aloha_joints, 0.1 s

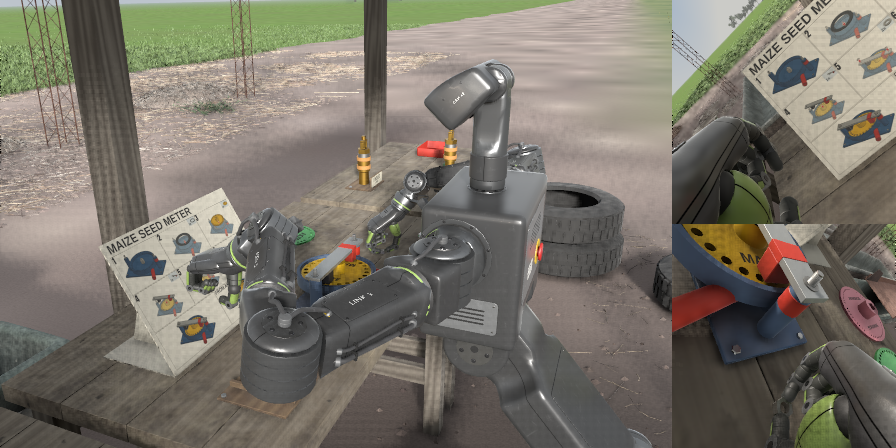R joints 107 96 -122 101 111 -45 -45, 386 -448 28, 0 0 -100, 78 62 0, 5, tips 18 32 107, 18 60 108, 7 45 63, -10 42 56, -22 42 51. L joints 91 74 -80 135 53 -71 61, 453 249 202, 26 2 -96, -96 10 -26, 15, tips 17 -26 106, 17 -69 108, 6 -43 74, -10 -40 66, -22 -39 60. Torso joints 378. Base. Camera -180 1049 714, 40 -85 -35, -91 -42 -2
[1.593, 1.286, -1.395, 2.356, 0.920, -1.239, 1.058, 0.16, 0.017, -0.026, 0.106, 0.017, -0.069, 0.108, 0.006, -0.043, 0.074, -0.010, -0.040, 0.066, -0.022, -0.039, 0.060, 1.859, 1.668, -2.131, 1.767, 1.945, -0.790, -0.794, 0.06, 0.018, 0.032, 0.107, 0.018, 0.060, 0.108, 0.007, 0.045, 0.063, -0.010, 0.042, 0.056, -0.022, 0.042, 0.051, 0.378, 0.000, 0.000, 0.000]

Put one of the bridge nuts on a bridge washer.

[1.592, 1.287, -1.394, 2.357, 0.920, -1.239, 1.058, 0.16, 0.017, -0.026, 0.106, 0.017, -0.069, 0.108, 0.006, -0.043, 0.074, -0.010, -0.041, 0.065, -0.021, -0.039, 0.059, 1.877, 1.684, -2.094, 1.785, 1.974, -0.880, -0.865, 0.00, 0.018, 0.037, 0.104, 0.019, 0.053, 0.104, 0.007, 0.045, 0.063, -0.011, 0.042, 0.056, -0.021, 0.041, 0.051, 0.378, 0.000, 0.000, 0.000]
